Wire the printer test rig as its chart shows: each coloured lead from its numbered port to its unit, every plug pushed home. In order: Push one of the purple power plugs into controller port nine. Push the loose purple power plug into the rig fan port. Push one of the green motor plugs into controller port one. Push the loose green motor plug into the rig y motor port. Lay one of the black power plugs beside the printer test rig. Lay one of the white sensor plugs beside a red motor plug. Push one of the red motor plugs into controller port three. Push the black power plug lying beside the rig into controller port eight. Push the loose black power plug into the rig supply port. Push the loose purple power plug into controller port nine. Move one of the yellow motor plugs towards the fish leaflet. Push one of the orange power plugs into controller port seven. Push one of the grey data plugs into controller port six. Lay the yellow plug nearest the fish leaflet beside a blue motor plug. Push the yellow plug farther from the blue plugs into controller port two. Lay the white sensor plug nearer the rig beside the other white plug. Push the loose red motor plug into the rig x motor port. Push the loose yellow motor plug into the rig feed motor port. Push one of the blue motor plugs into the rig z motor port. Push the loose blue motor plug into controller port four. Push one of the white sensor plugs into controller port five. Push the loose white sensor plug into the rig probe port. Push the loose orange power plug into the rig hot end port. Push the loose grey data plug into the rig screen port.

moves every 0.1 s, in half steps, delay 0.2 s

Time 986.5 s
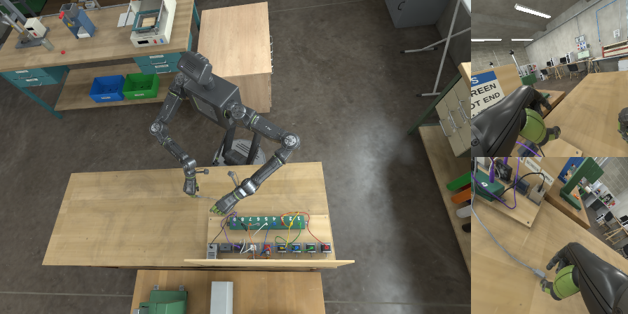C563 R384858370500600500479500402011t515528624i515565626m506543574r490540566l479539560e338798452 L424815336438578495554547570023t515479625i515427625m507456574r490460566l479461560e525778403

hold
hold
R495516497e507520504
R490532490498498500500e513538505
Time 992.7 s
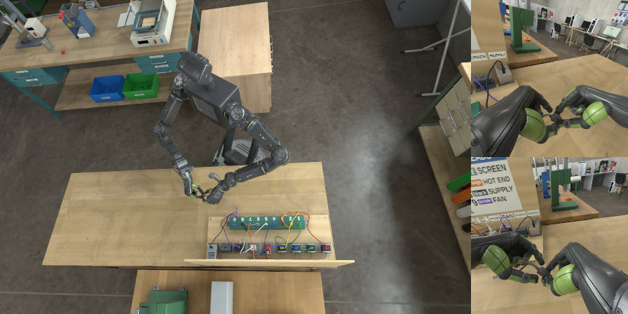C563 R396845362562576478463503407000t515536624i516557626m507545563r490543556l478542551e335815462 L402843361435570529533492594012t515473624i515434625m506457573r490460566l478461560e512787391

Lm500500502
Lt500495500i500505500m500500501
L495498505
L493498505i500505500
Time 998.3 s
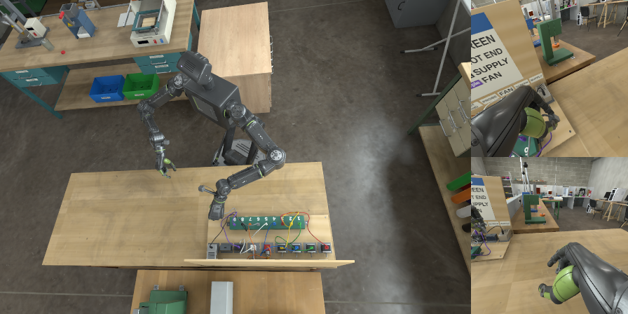C563 R347828396545580461454483413023t515520624i515574625m506543574r490540566l479539559e303806506 L418828325466594505509497600001t514465625i516444626m506455563r490457556l478458551e504782385

R416484570494506511500e484460597 L532504406494484472500t504476490i502523489
R416482570494506511500 L530512406496484473500t506477491i499524489
R414482570494506509500 L523514419495486476500t508477491
R414484570494508509500 L517510436496490481500i503523490
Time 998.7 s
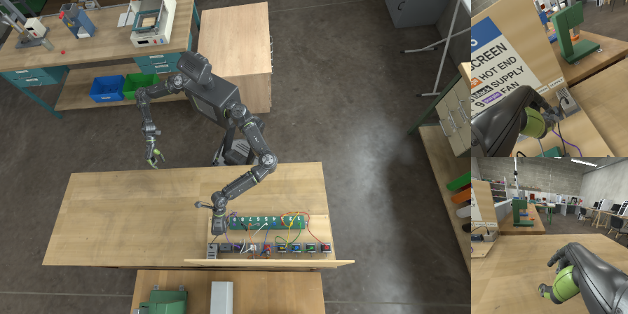C563 R331825409538581455451476416023t515520624i515574625m506543574r490540566l479539559e300801522 L424829307483599500499500600000t511464624i517444626m506455563r490457556l478458551e496781380

R416484570494508511500 L510504461496494489500
R418482571494506511500 L505500487497496495500
R416482570494506509500 Lt508477491
R416482570492508509500 Lt507483495i502516494m500500499
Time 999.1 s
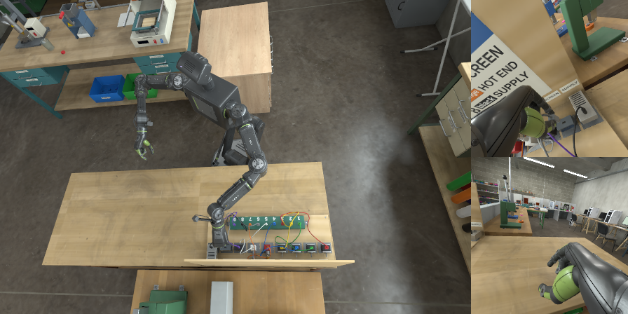C563 R312822423529581449449468420023t515520624i515574625m506543574r490540566l479539559e301792542 L428831294495600498493501600000t512464624i517444626m506455563r490457556l478458551e484782376

R414484568492508511500 Lt506488497i501511496
R414486568494508511500
R419484565496508509500 Lt502487496
R426484560496508509500 Lt500487496
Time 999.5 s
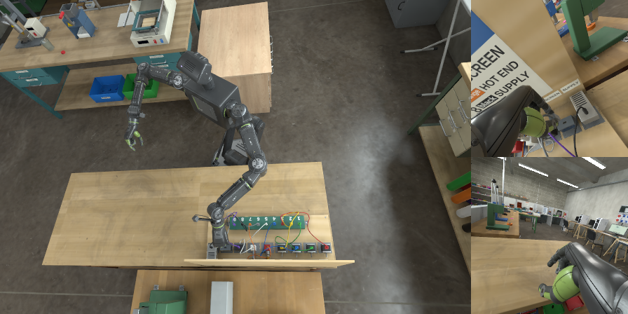C563 R291818440519580443447459426023t515520624i515574625m506543574r490540566l479539559e308782560 L428831295495600497492502600001t517465625i516443626m506455562r490457556l478458551e484782376

R433486556496506509500
R443488547496506507500
R460492535497504505500
R482496517
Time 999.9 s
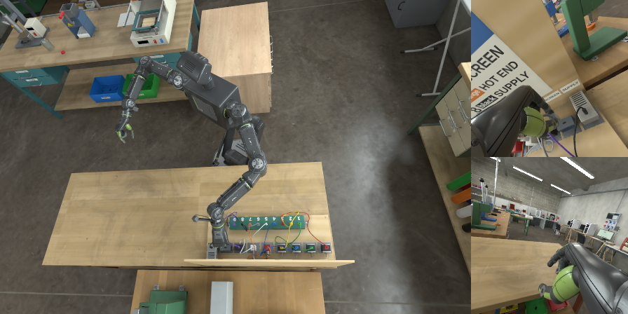C563 R277816450512579440446454429023t515520624i515574625m506543574r490540566l479539559e311778566 L428831295495600497492502600001t516465625i516443626m506455562r490457556l478458551e484782375

hold
hold
hold
Lt499488496i502513496
hold
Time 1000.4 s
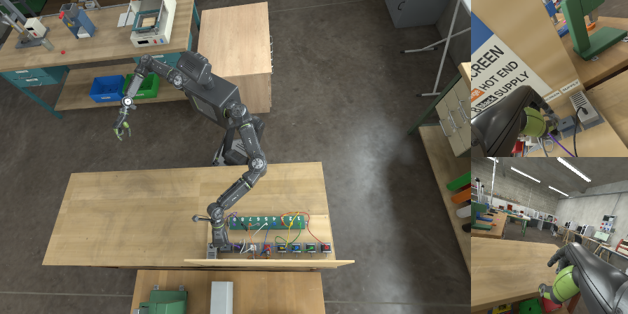C563 R273815453510579439446453430023t515520624i515574625m506543574r490540566l479539559e313777567 L428831295495600497492502600001t516465625i516443626m506455562r490457556l478458551e484782375

R504498501
L504498501
R504498501
hold
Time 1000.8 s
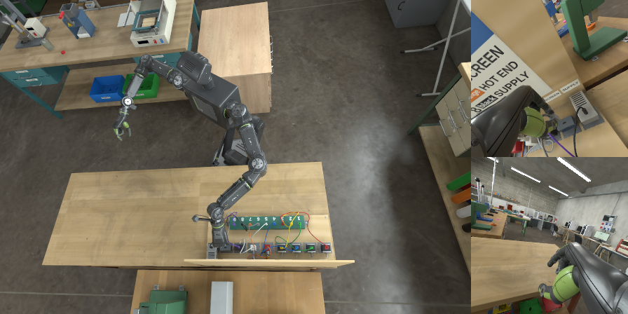C563 R274815453510579439446453430023t515520624i515574625m506543574r490540566l479539559e313777567 L428831295495600497492502600001t515465625i516443626m506455562r490457556l478458551e484782376

hold
L505510497500502500500t502486495i503514494m500500501
L508522489498504500500t502485495i503516494
L509528488498504500500t502484495
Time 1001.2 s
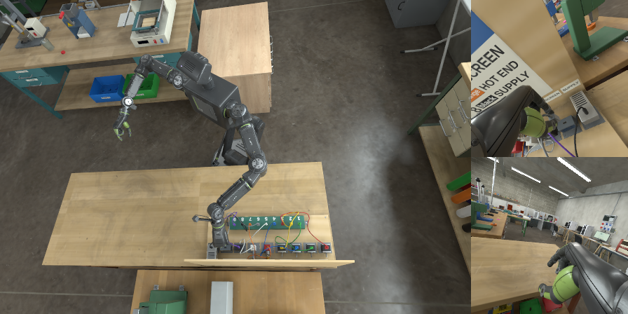C563 R274815453510579439446453430023t515520624i515574625m506543574r490540566l479539559e313777567 L428832294495600497492502600001t514465625i516443626m506455562r490457556l478458551e484782376

L508530489498506500500
L508532491496506497500
L507532495496506497500
L502532498496506499500
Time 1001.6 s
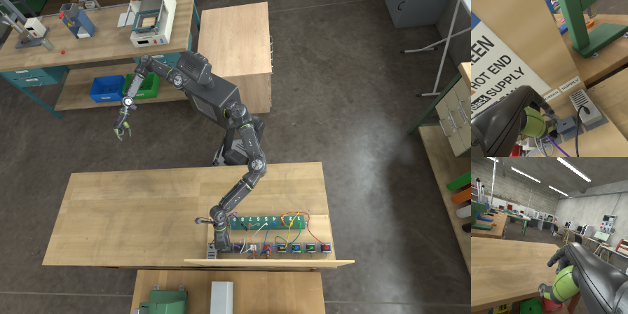C563 R274815453510579439446453430023t515520624i515574625m506543574r490540566l479539559e313777567 L430838292496600496496503600000t514465625i517443626m506455563r490457556l478458551e483785376

L502528500498506500500
L502524502
L502518502
hold
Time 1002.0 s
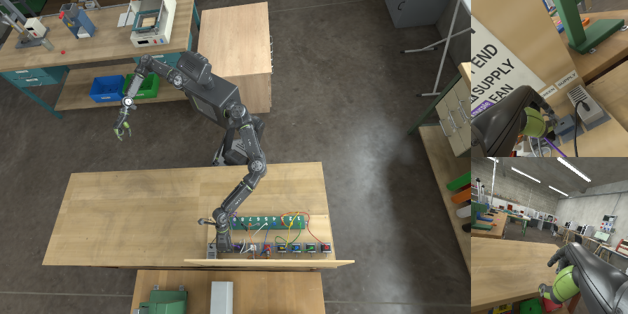C563 R274815453510579439446453430023t515520624i515574625m506543574r490540566l479539559e313777567 L430845291497600495501505600000t514465625i517443626m506455563r490457556l478458551e483788376

hold
hold
L502504500500496500500
R502498502 L504510501500492502500
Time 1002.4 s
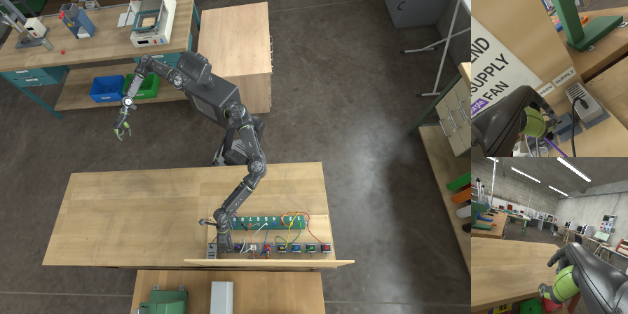C563 R274815453510579439446453430023t515520624i515574625m506543574r490540566l479539559e313777567 L430847291497600495501505600000t514465625i517443626m506455563r490457556l478458551e483788376

hold
hold
L502498500
hold
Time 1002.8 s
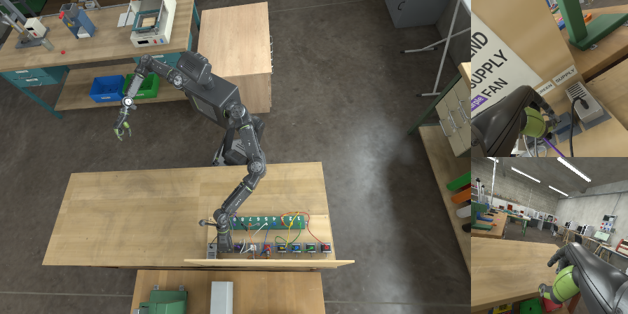C563 R274815453510579439446453430023t515520624i515574625m506543574r490540566l479539559e313777567 L431849291496600495497505600000t514465625i517443626m506455563r490457556l478458551e483789376

L502500502
L504502503e496496497
L504502501e498496500
L504500501e498500500
Le498502500
hold
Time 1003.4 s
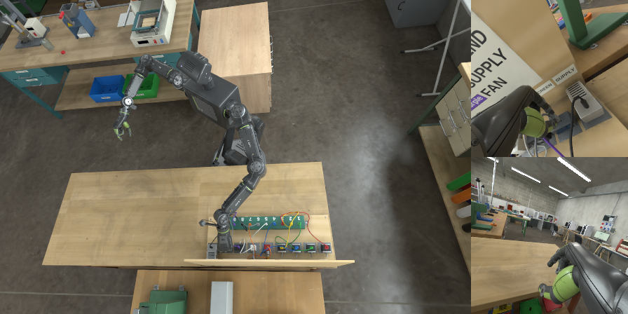C563 R274815453510579439446453430023t515520624i515574625m506543574r490540566l479539559e313777567 L431849291496600495497505600000t514465625i517443626m506455563r490457556l478458551e483789376

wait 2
L500498502
L500502502
L500504502
L502506502
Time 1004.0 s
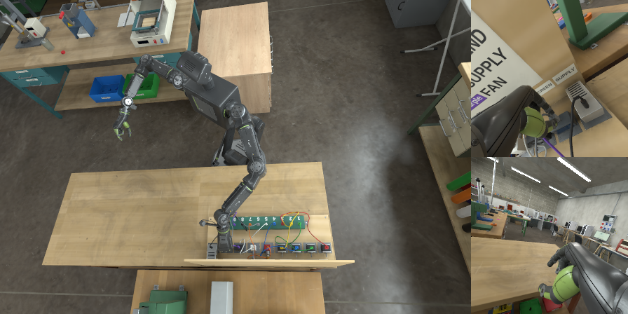C563 R274815453510579439446453430023t515520624i515574625m506543574r490540566l479539559e313777567 L431850291496600495497505600000t514465625i517443626m506455563r490457556l478458551e483789376

L504510503
Lt503482493i503519492
Lt503479492i503522491
L502506500t504476491i503524489
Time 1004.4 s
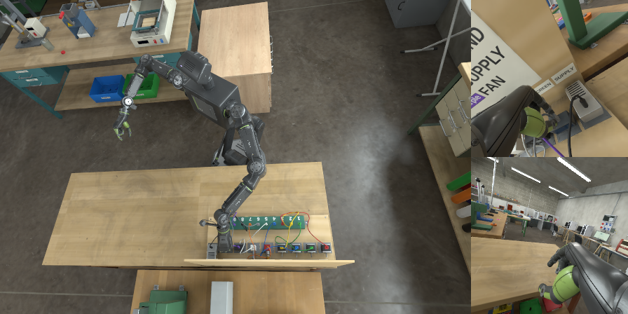C563 R274815453510579439446453430023t515520624i515574625m506543574r490540566l479539559e313777567 L431851291496600494497506600000t514464625i518443626m506455563r490457556l478458551e482789376

Lt504474489i502527486
L502506502t506468485i505533482
L504512503t507466483i507534480
L505516503
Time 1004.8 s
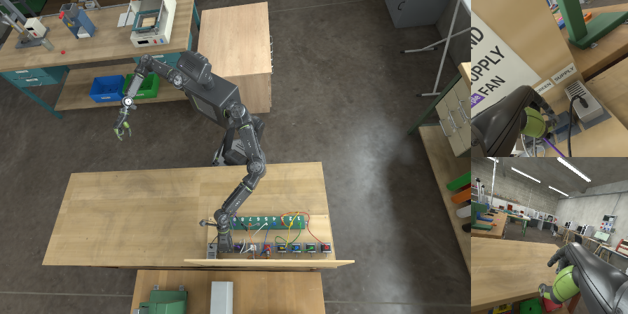C563 R274815453510579439446453430023t515520624i515574625m506543574r490540566l479539559e313777567 L431851291496600494497505600000t514464624i516444626m506455563r490457556l478458551e482789376

L505522503t506465483i508535481
L505526503
L505528503
L505532503
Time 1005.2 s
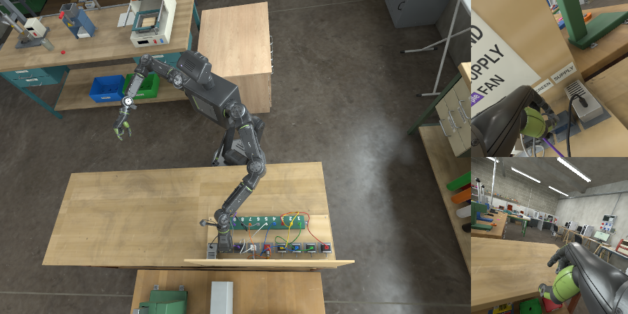C563 R274815454510578439446453430023t515520624i515574625m506543574r490540566l479539559e313777567 L430852291495600494497506600000t514463624i516443626m506455563r490457556l478458551e482790376

hold
hold
L504516503
L504506501
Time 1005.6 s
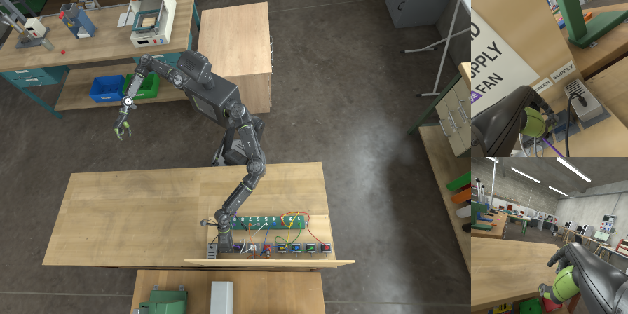C563 R274815454510578439446453430023t515520624i515574625m506543574r490540566l479539559e313777567 L431853291495600493497506600000t513463624i516443626m506455563r490457556l478458551e482791376

L504500501
L504496501
L504496501i508536480
hold
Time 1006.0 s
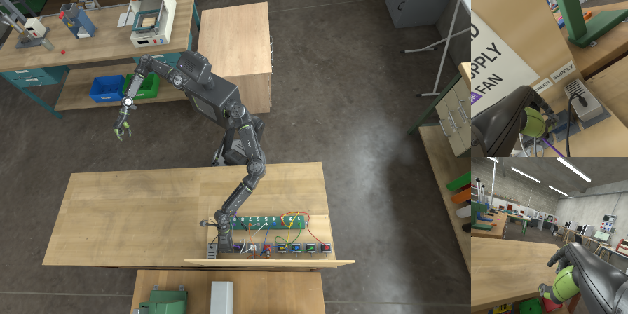C563 R274815453510579439446453430023t515520624i515574625m506543574r490540566l479539559e313777567 L431853291496600495497505600000t513463624i516443626m506455563r490457556l478458551e482790376

Lt505471487i506530485m500500499
Lt503479493i504522491m500499499r499499499
L502496500t503482494i503519493
hold
L502496502t502490497i502510497
L501496504t500499500i501500500m500501500r501500500
Lt500502500i500498500
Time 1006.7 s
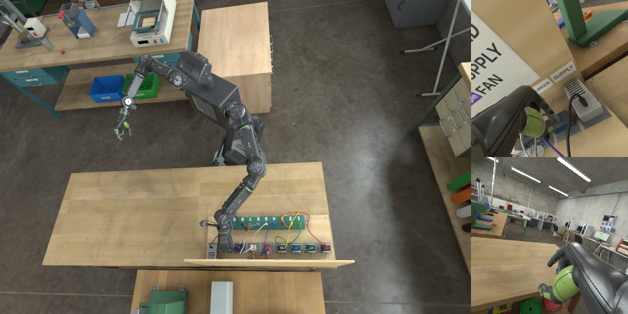C563 R274815453510579439446453430023t515520624i515574625m506543574r490540566l479539559e313777567 L431852291496600495497505600001t514464625i516443626m506454562r489456555l478458550e482790376

Lt500504499i500497499
L500494502t501509499i499491498m500500502r500502502l500501502
L500486502i499490498m500501504r499501503
L500472502t501504500i499493499m500501508r499502506l501502505
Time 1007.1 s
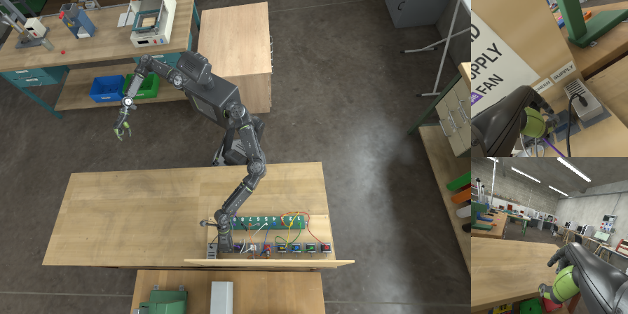C563 R274815453510579439446453430023t515520624i515574625m506543574r490540566l479539559e313777567 L431852291496600495497505600004t514466625i516440627m506455562r491456555l478458550e482790376

L500454502i500499500m500501505r500501504l500501503
L499442504i500502501r500503504l501502505e506474499
L499432506m500501504r500502504l500501504e505470497
L500430510497506504500r500501503l501501504
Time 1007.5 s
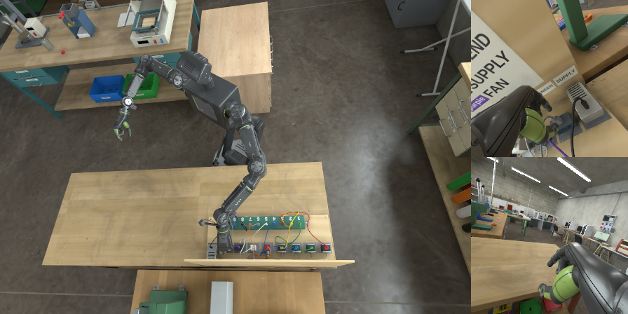C563 R274815453510579439446453430023t515520624i515574625m506543574r490540566l479539559e313777567 L430845291496600495497505600014t515473624i515432625m506456569r490459561l478460555e484786376

L501430513490516510500
L503446517487524516500m500499502r500499501
L503474523486528518500r500499501
L501492537486528518500r500499501
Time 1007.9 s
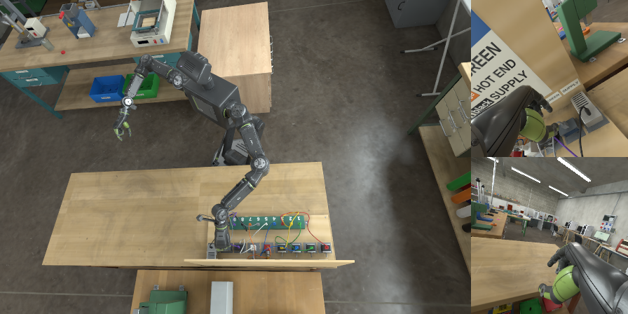C563 R274815453510579439446453430023t515520624i515574625m506543574r490540566l479539559e313777567 L430831293491599490504510599012t515473624i515433626m506458572r490461565l479461559e492782378

L497488553486528518500
L495478564488528518500m500500501
L496474567490528518500
L494476566490530520500
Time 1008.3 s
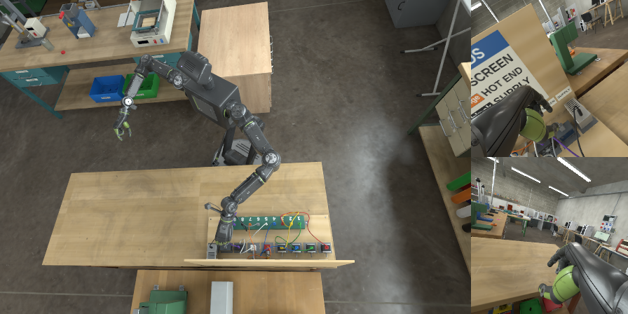C563 R274815453510579439446453430023t515520624i515574625m506543574r490540566l479539559e313777567 L429828300478596484521521596013t515473624i515433626m506457574r490460566l479461560e502783383

L494478566492530521500
L495478564494530519500
L495478564494530519500
L495478562494528519500
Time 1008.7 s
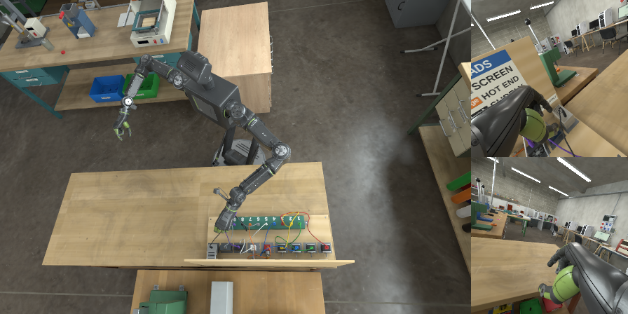C563 R274815453510579439446453430023t515520624i515574625m506543574r490540566l479539559e313777567 L427822316459590484538533586013t515473624i515433626m506457574r490460566l479461560e516780394

L496480558494526517500
L496480556497526516500
L495480554497522514500
L494482548498516512500
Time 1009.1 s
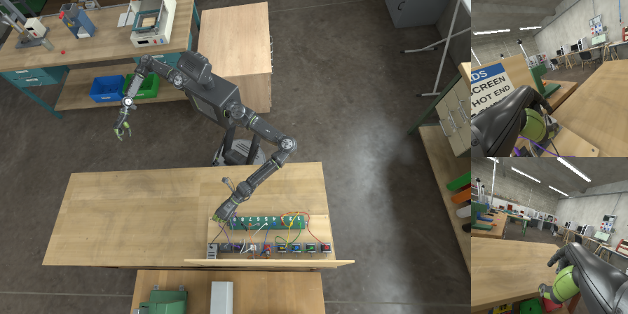C563 R274815453510579439446453430023t515520624i515574625m506543574r490540566l479539559e313777567 L425818329445583490550542576013t515473624i515433626m506457574r490460566l479461560e523778400

L496488530
L500492512500504502500
hold
L500498500
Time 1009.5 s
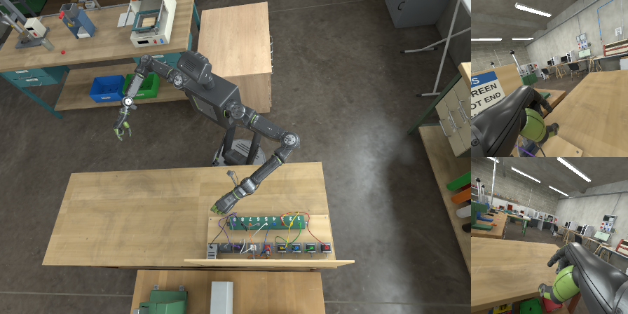C563 R274815453510579439446453430023t515520624i515574625m506543574r490540566l479539559e313777567 L424815336439579494554547570013t515473624i515433626m506457574r490460566l479461560e525777403

hold
hold
hold
hold
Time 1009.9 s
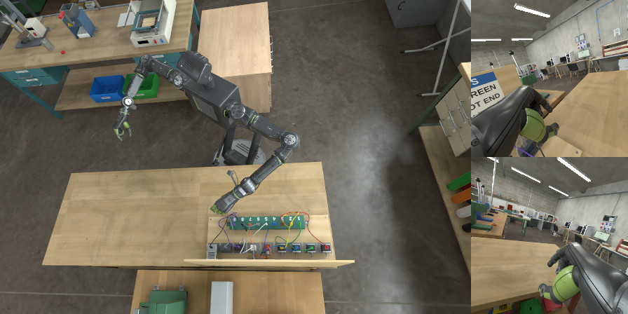C563 R274815453510579439446453430023t515520624i515574625m506543574r490540566l479539559e313777567 L424815336439579495554547570013t515473624i515433626m506457574r490460566l479461560e525777403

hold
hold
hold
hold
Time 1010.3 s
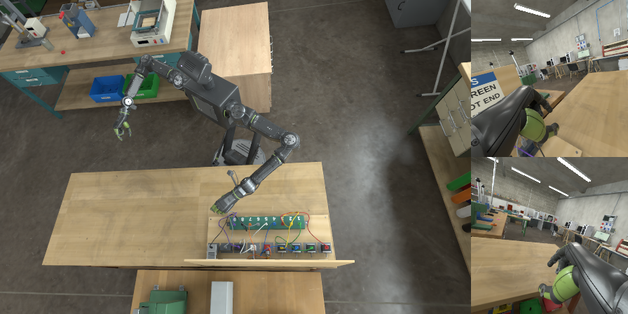C563 R274815453510579439446453430023t515520624i515574625m506543574r490540566l479539559e313777567 L424814336439579495554547570013t515473624i515433626m506457574r490460566l479461560e525777403

hold
hold
hold
hold
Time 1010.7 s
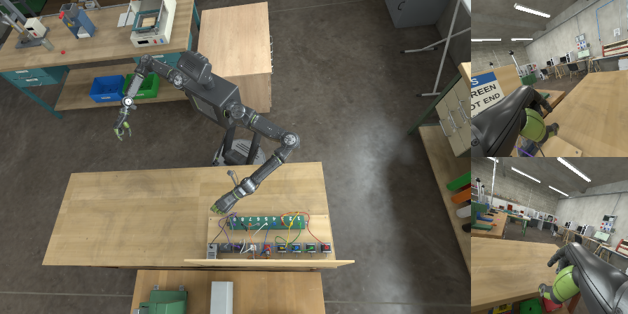C563 R274815453510579439446453430023t515520624i515574625m506543574r490540566l479539559e313777567 L424814336439579495554547570013t515473624i515433626m506457574r490460566l479461560e525777403

done
